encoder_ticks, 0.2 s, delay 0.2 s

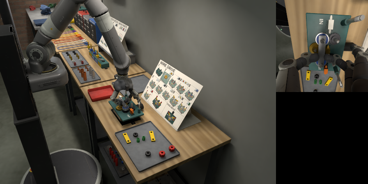R joints 29 34 1 124 -4 25 -37, 442 -201 103, 1 2 -100, 100 0 1, 12, tips 0 -20 158, 30 95 176, 0 15 161, -30 95 176. Torso joints 868. Base. Camera -6 -1231 863, 40 75 -52, 89 -47 1
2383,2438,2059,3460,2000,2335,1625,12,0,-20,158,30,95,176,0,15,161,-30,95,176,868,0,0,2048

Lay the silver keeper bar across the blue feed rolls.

2430,2423,2067,3439,1974,2379,1560,30,0,-29,158,30,108,170,0,26,161,-30,109,169,868,0,0,2048
